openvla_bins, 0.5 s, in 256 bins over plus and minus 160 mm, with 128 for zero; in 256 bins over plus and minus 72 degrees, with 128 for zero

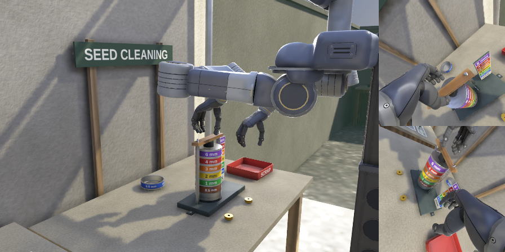R 260 72 1350, 0 98 21, -98 4 -17, 56, tips 15 12 124, 21 82 126, 4 83 126, -13 83 122, -27 85 109. L 73 16 1208, 0 98 21, 76 14 -63, 45, tips 15 -17 124, 21 -77 126, 4 -77 126, -13 -77 122, -28 -79 109. Base. Camera 561, 0 -98 -21

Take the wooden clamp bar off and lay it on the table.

128 128 128 128 128 128 148 128 128 128 128 128 128 128 128 128 128 128 128 128 128 128 128 142 130 128 127 128 95 128 123 129 128 132 128 128 132 128 128 133 128 128 132 128 128 128 128
